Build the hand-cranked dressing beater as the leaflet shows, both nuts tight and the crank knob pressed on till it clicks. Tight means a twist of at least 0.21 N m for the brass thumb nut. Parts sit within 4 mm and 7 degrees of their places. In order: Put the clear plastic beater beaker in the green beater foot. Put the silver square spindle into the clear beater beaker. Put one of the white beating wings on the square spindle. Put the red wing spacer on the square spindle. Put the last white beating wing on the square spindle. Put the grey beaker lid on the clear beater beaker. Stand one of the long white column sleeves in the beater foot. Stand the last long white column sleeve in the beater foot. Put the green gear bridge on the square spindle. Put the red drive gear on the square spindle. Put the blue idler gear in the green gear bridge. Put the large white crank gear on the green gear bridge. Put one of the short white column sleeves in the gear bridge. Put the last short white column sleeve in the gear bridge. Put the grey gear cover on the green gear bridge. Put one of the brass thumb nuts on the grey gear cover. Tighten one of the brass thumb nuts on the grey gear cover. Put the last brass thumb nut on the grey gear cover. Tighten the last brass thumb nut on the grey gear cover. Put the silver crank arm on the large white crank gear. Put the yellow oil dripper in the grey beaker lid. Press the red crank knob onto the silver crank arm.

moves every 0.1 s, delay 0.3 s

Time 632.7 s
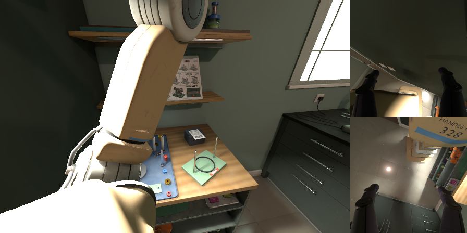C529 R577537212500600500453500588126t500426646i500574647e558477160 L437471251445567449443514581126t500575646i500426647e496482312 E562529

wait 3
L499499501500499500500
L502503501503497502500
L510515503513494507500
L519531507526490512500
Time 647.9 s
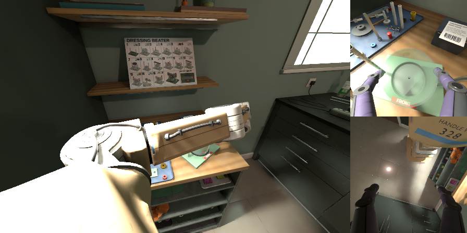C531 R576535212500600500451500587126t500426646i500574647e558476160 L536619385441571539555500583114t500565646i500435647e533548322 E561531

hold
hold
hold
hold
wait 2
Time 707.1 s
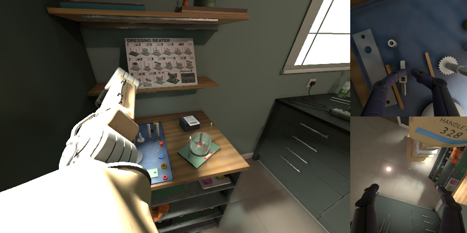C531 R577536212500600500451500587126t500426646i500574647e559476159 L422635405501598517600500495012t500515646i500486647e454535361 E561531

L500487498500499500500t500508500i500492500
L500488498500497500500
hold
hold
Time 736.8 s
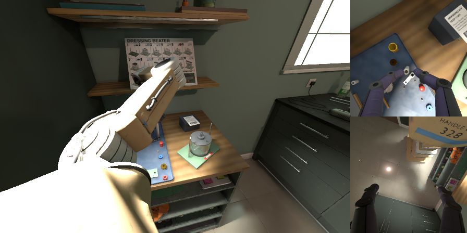C531 R577536212500600500451500587126t500426646i500574647e559476159 L472608419510594532595500470025t500522646i500480646e494526355 E561531

hold
L499508496
L499518495
L499520496
L500517498
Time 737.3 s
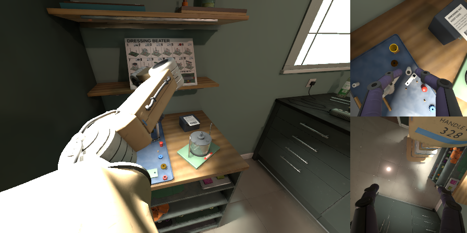C531 R577536212500600500451500587126t500426646i500574647e559476159 L472609420511594533595500469028t500523646i500478646e494527355 E561531

L500509498
L499501498500500501500
hold
L500498498500500500500t500494500i500505500
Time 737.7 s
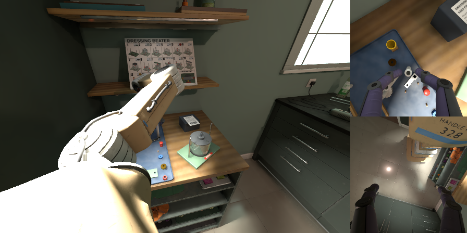C531 R577536212500600500451500587126t500426646i500574647e559476159 L472617419511594533595500469028t500523646i500478646e494531356 E561531

hold
Lt500494500
Lt500494500i500505500
Lt500495500i500505500
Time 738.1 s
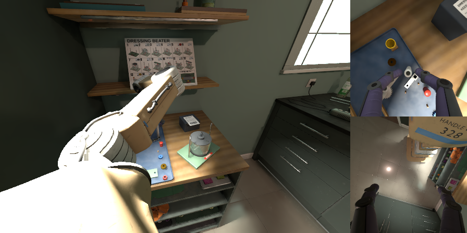C531 R577536212500600500451500587126t500426646i500574647e559476159 L472618418510594532595500469023t500520646i500480647e494532356 E561531

Lt500494500i500505500
Lt500496498i500505498
Lt500491495i500514494
Lt500486492i500523489
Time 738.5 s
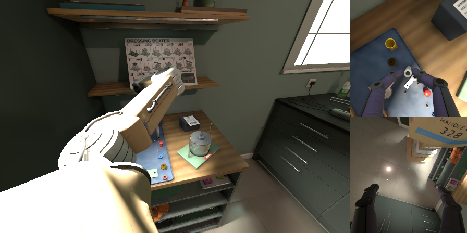C531 R577536212500600500451500587126t500426646i500574647e559476159 L472618418510594532595500469013t500514647i500484647e494532356 E561531

Lt500485492i500524488
Lt500485493
Li500523489
hold
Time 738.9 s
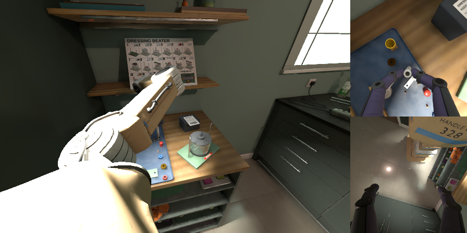C531 R577536212500600500451500587126t500426646i500574647e559476159 L472618418510594532595500469010t500512645i500485646e494532356 E561531

hold
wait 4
L502485498
L507473497500501500500
L523469492500503500500
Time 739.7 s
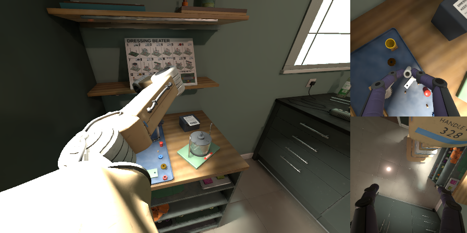C531 R577536212500600500451500587126t500426646i500574647e559476159 L472618418510594532595500469010t500512645i500485646e494532356 E561531

L539469489500505500500
L550469486500505500500e528480477
L555471485500505500500
L556471485499506500500
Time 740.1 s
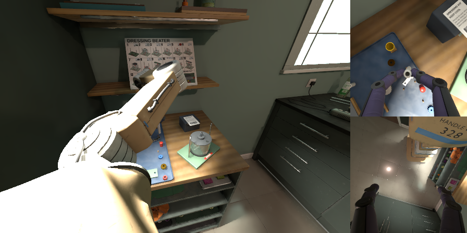C531 R577536212500600500451500587126t500426646i500574647e559476159 L479607417511594532594500467010t500512645i500485646e502524351 E561531

L555472485499506500500
L554472485500506500500
L555471484500506500500
L556470484500506499500
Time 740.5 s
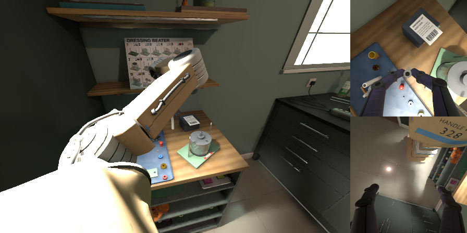C531 R577536212500600500451500587126t500426646i500574647e558476160 L503595411514594531591500459010t500512645i500485646e513517339 E561531

L553472485500506499500
L551473485500505500500
L546476486500505500500
L536484489500504499500
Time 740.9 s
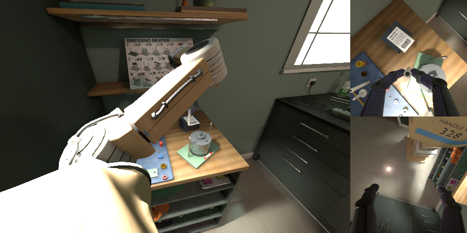C531 R577536212500600500451500587126t500426646i500574647e558476160 L527583405517594530587500451010t500512645i500485646e518512330 E561531

L525492492
L512497495500501499500
hold
hold
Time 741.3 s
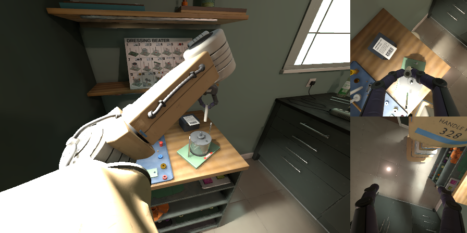C531 R576536212500600500451500587126t500426646i500574647e558476160 L545575400518594529584501446010t500512645i500486646e519510327 E561531

hold
hold
hold
L498499499
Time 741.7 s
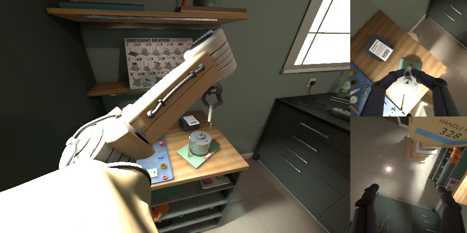C531 R576536212500600500451500587126t500426646i500574647e558476160 L548575399519594528584500445010t500512645i500486646e519510327 E561531

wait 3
L500498498
L503499498
L505500499501500501500
L504500499
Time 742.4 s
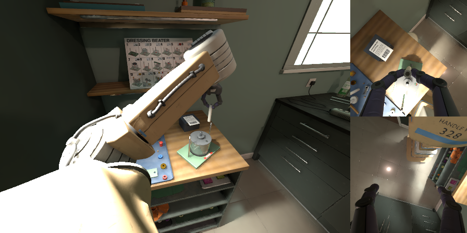C531 R576536212500600500451500587126t500426646i500574647e558476160 L547575399519594528584500445010t500512645i500486646e519510327 E561531

L504500499
L504500499500500501500
L504501499
L504501498
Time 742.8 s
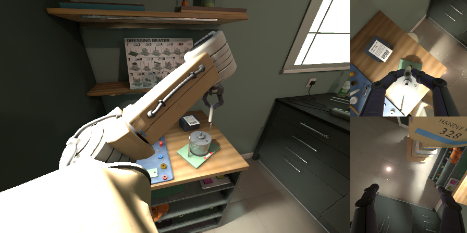C531 R577536212500600500451500587126t500426646i500574647e558476160 L549575400518594529584501445010t500512645i500486646e519511328 E561531

L503501498501500500500
L501502498
L499503499
L499503499
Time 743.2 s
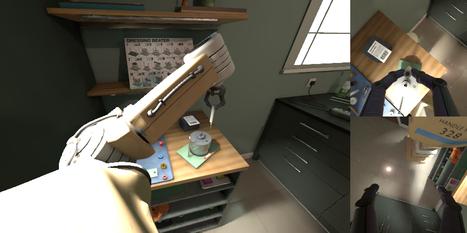C531 R576536212500600500451500587126t500426646i500574647e558476160 L552576400517594529584502445010t500512645i500486646e519512328 E561531

L499504498
L499504498
L499504498
L499504498t500486494i500524488
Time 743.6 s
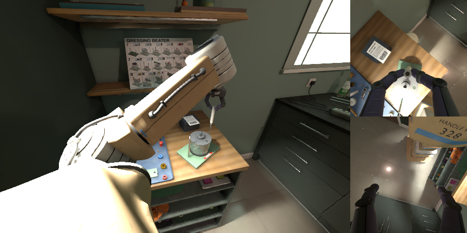C531 R576536212500600500451500587126t500426646i500574647e558476160 L552578400517594530584502445010t500512645i500486646e520513328 E561531

L499504498
L499504498
L499504498
L499498499
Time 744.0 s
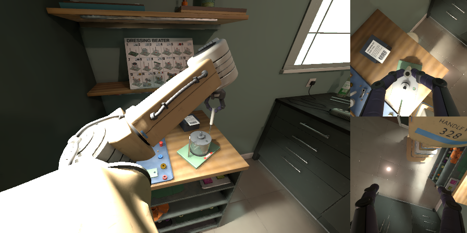C531 R576536212500600500451500587126t500426646i500574647e558476160 L552581400517594530584502445010t500512645i500486646e521514328 E561531

L499498499
hold
hold
hold
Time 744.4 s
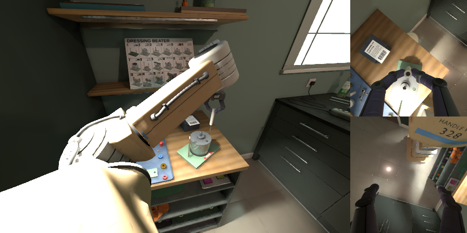C531 R577536212500600500451500587126t500426646i500574647e558476160 L552581400517594530584502445009t500513646i500486645e521515328 E561531

hold
Li500522489
L499499500
L500499502
L499499501
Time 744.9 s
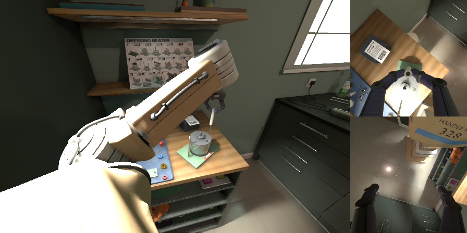C531 R577536212500600500451500587126t500426646i500574647e558476160 L552581400517594530584502445009t500513646i500486645e521515328 E561531

L496499499
L496499497
L497499496
L498499495
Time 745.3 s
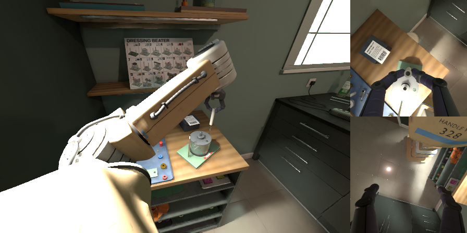C531 R577536212500600500451500587126t500426646i500574647e558476160 L552581400517594530584502445009t500513646i500486645e521515328 E561531

L500499495
L502499497
L503499498
L502499500
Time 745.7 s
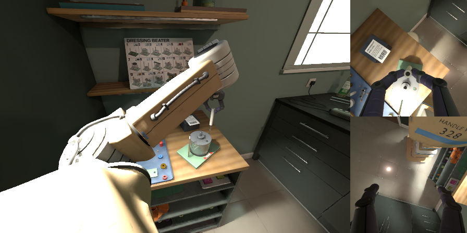C531 R576536212500600500451500587126t500426646i500574647e558476160 L551581399517594530583502445010t500513646i500486645e522515327 E561531

L501499501
L499499500
L497499499
L496499498
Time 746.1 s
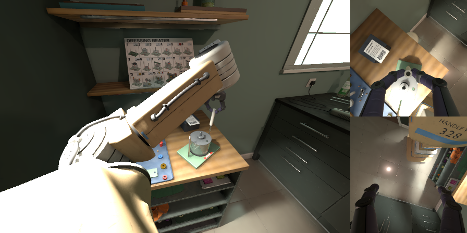C531 R576536212500600500451500587126t500426646i500574647e558476160 L552582399517594530584502445010t500513646i500486645e522515328 E561531

hold
hold
hold
hold
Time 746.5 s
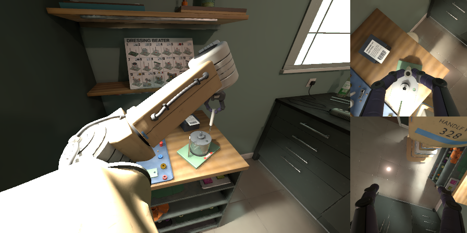C531 R576536212500600500451500587126t500426646i500574647e558476160 L552582400517594530584502445010t500513646i500486645e522515327 E561531

L499500499
L499501499
L499502498
L499501498
hold
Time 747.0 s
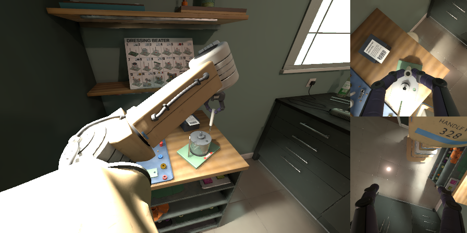C531 R576536212500600500451500587126t500426646i500574647e558476160 L552583400517594530584502445010t500513646i500486645e522515328 E561531

L499499499
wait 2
L499509498
L499521498
L499528498
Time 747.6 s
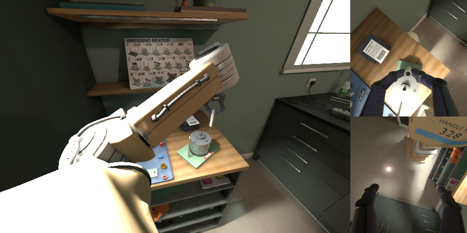C531 R576536212500600500451500587126t500426646i500574647e558476160 L552584400517594530584502445010t500513646i500486645e522516328 E561531

L499530499
L499530499
L499531498t500484493i500522490
L499531498
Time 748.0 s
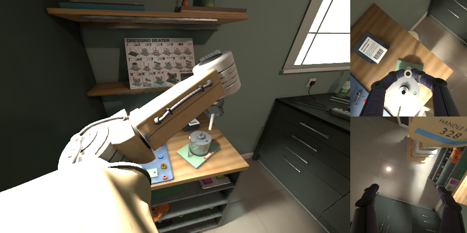C531 R576536212500600500451500587126t500426646i500574647e558476160 L552593400517594529584502445010t500513646i500486645e525522327 E561531

L499529499
L499524498
L499517498
L499508498
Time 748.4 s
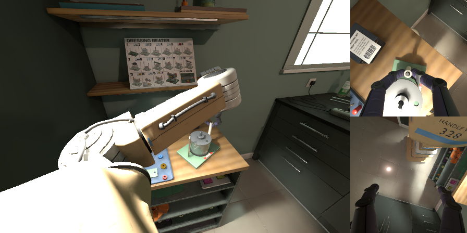C531 R576536212500600500451500587126t500426646i500574647e558476160 L552608400517594529584502445009t500512646i500486646e528531328 E561531

hold
hold
hold
hold
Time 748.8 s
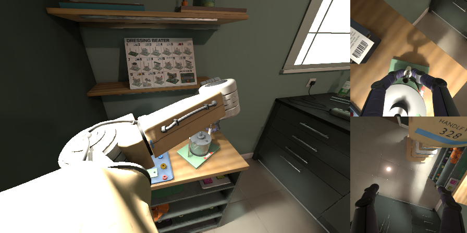C531 R576536212500600500451500587126t500426646i500574647e558476160 L552614400517594530584502445009t500512646i500486646e528534327 E561531

Lt500492497i500512496
Lt500501500i500501500
Lt500502500i500498500
Lt500504500i500496500
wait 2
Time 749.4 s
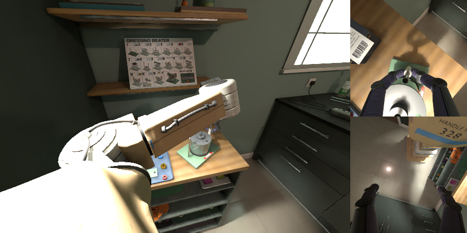C531 R576536212500600500451500587126t500426646i500574647e558476160 L552614400517594530584502445013t500514646i500484646e529534327 E561531

Lt500503500
Lt500503500
hold
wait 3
L499492499i500499500
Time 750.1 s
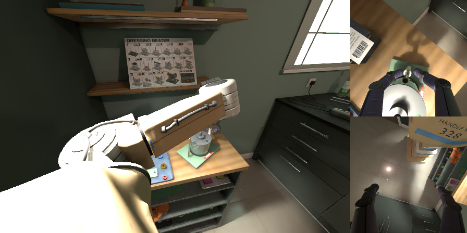C531 R576536212500600500451500587126t500426646i500574647e558476160 L552614400517594530584502445022t500520646i500481646e529534327 E561531

L499480499
L499466499
L498454498
L484456501499500501500t500503500i500498500
L461474506497500501500e485480511
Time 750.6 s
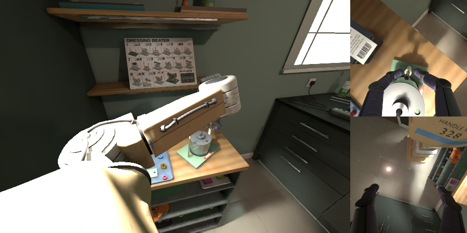C531 R576536212500600500451500587126t500426646i500574647e558476160 L552607400517594530584502445022t500520646i500480646e528530327 E561531

L444490510496500501500i500498500e482487518
L440498511497500501500e481491520
L439502511497500502500e478492522
L439503509496500502500e474494525
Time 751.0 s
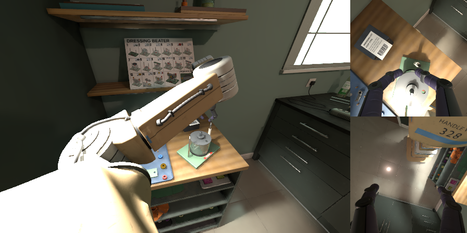C531 R576536212500600500451500587126t500426646i500574647e558476160 L537595403516595527584502445027t500522646i500479646e522521331 E561531

L440504509497500501500e470493525
L439505509497500501500e468496525
L440506509497500502500e467502525
L440506510497499503500e466505524
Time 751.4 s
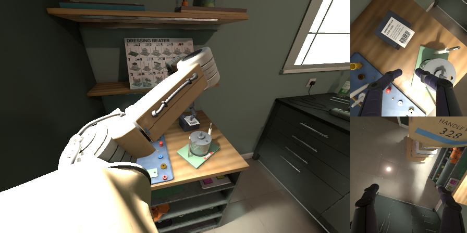C531 R577536212500600500451500587126t500426646i500574647e558476160 L511597407515596523583500445028t500523646i500478646e511517340 E561531

L441507510498499502500e461502522
L441508509498500502500e457504521
L444509508498500502500
L448509508498499502500
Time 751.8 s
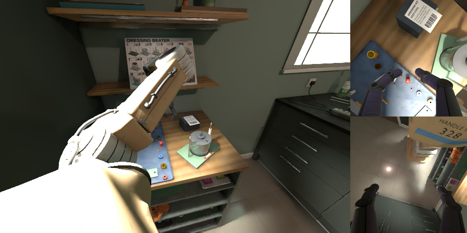C531 R577536212500600500451500587126t500426646i500574647e559476159 L485600412512598518584500445028t500523646i500478646e495517351 E561531

L458510506
L469510504499500501500
L482507501
L493502499
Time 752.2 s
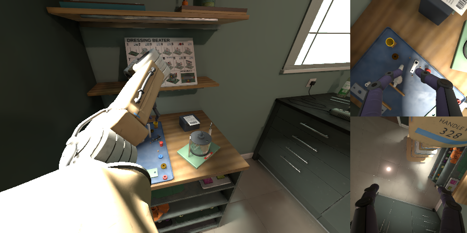C531 R577536212500600500451500587126t500426646i500574647e559476159 L463605416510598515584500446028t500523646i500478646e478522358 E561531

hold
hold
hold
L499499499
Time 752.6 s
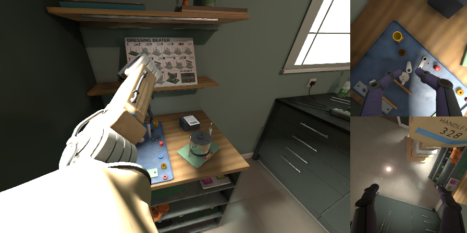C531 R577536212500600500451500587126t500426646i500574647e559476159 L459607417510599514584500445028t500523646i500478646e474524359 E561531

L499500498
L499508497
L499517496
L499520496
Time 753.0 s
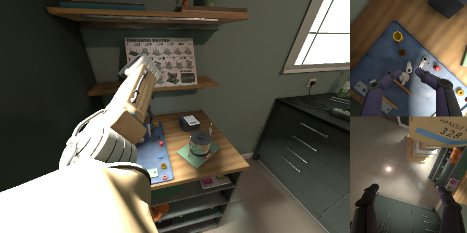C531 R577536212500600500451500587126t500426646i500574647e559476160 L458608417509599514584500445028t500523646i500478646e474524359 E561531

L500517497
L500509498
L500502498
hold
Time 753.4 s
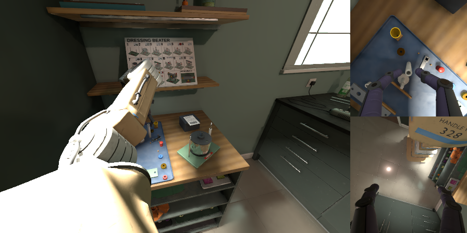C531 R577536212500600500451500587126t500426646i500574647e559476159 L458616416509599514584500445028t500523646i500478646e475529360 E561531

Lt500495500i500505500
hold
Lt500495500
Lt500495500i500505500
Lt500495500i500505500
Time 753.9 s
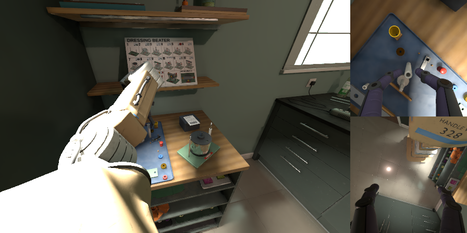C531 R577536212500600500451500587126t500426646i500574647e559476160 L458617416509599514584500445023t500520646i500480646e475529360 E561531

Lt500495500
Lt500499500i500501500
Lt500494497i500510496
Lt500488494i500519491
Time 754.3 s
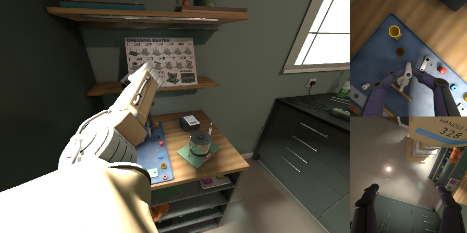C531 R577536212500600500451500587126t500426646i500574647e559476160 L458617416509599514584500445013t500514646i500485647e475529360 E561531

Lt500484492i500524488
Li500523489
hold
Lt500486494
hold
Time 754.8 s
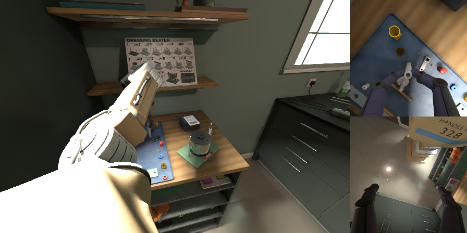C531 R577536212500600500451500587126t500426646i500574647e559476159 L458617416509599514584500445009t500513645i500486646e475530360 E561531

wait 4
L500497498
hold
L500498498
hold
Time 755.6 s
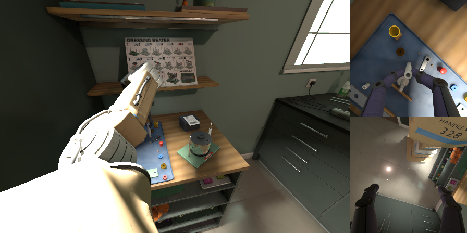C531 R577536212500600500451500587126t500426646i500574647e559476159 L458617416509599514584500445009t500513645i500486646e475529360 E561531

L500496498
L501486498
L504476495
L516470486
L529468476e538473483
